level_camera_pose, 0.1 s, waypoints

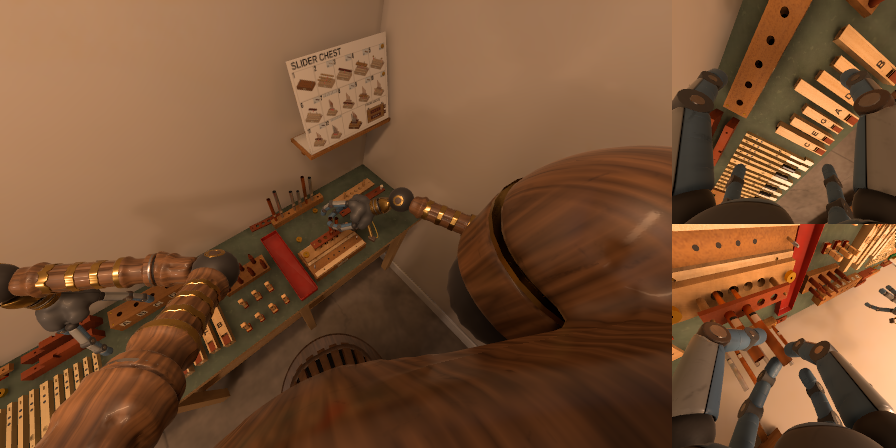R -15 733 509, -82 56 10, -55 -83 10, 75, tips 0 -47 179, 15 -1 179, 0 47 179, -16 0 180. L -703 736 152, 0 100 0, 91 0 42, 195, tips 0 110 179, 110 0 179, 0 -110 179, -110 0 179. Base. Head -25 56. Camera 1716, 0 83 55, 100 0 0
R496683377418556510445417510075t500500500i500500500m500500500r500500500 L324684288500600500591500542195t500500500i500500500m500500500r500500500 B500500500 E500500

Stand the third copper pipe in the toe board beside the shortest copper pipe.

R496684377418556510445417510075t500501500i489500494r511500494 B500500499 E501500
